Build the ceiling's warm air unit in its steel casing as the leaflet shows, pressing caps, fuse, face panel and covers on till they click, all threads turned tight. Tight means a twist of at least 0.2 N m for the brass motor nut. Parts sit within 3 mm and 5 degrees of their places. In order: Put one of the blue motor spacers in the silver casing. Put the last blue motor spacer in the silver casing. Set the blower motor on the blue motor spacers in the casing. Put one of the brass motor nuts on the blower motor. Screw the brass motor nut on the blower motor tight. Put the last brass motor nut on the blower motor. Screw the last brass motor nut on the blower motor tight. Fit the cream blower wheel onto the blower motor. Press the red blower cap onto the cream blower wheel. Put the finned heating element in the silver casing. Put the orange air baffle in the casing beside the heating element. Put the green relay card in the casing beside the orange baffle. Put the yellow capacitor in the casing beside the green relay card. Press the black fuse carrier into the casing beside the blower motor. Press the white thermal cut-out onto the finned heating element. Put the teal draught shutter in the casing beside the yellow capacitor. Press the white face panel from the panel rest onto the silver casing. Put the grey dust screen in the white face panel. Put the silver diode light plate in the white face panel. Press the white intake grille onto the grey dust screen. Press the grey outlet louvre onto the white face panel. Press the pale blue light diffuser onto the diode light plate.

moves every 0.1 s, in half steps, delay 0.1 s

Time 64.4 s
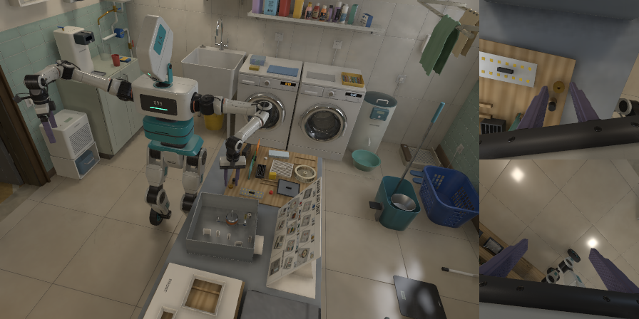C538 R289713549500600500461500592128e282661622 L507772537499600501401499486045e546691600

L500516500
hold
hold
L500500500498500499460
L500500500498500499460
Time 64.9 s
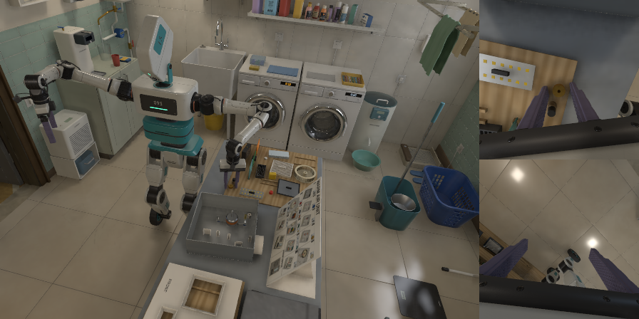C538 R289713549500600500461500592128e282661622 L507774537499600500401500486045e546691600

L500500500500500500460
L500500500500500500460
hold
hold
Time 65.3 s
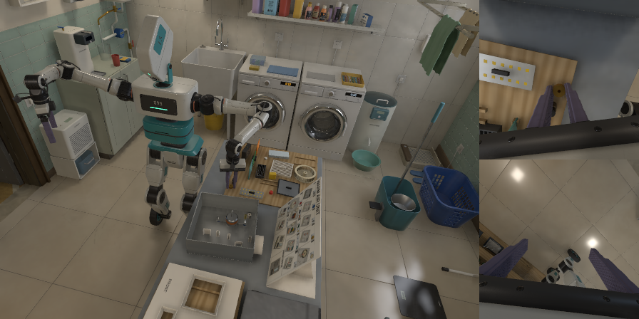C538 R289713549500600500461500592128e282661622 L506774537500600500401500486025e546691600

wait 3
L500488500
L500472500
L501454498e503504504
L501440494500498500500e501506503
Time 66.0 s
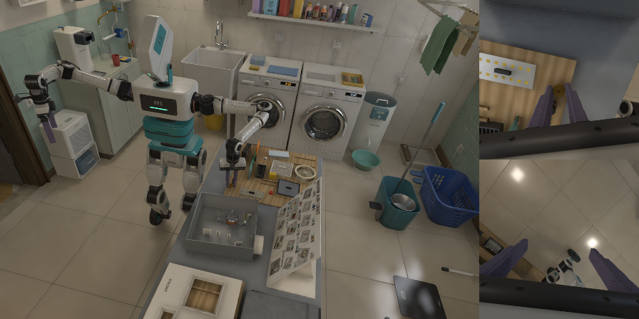C538 R289713549500600500461500592128e282661622 L507771537500600500401500486025e546690600

L499436488500488500500
L501440485501476498500
L501450480501462498500
L502462479500450500500
